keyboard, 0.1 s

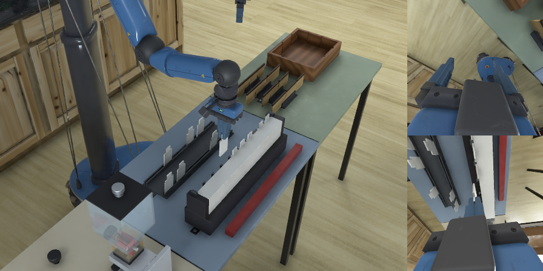R 67 954 1116, -1 100 0, 82 1 -58, 3. L 171 1000 2015, 0 100 0, -11 0 -99, 94. Base. Camera 1202, 0 65 76, 100 0 0

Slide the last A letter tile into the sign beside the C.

R> d2 f4 s2 x3
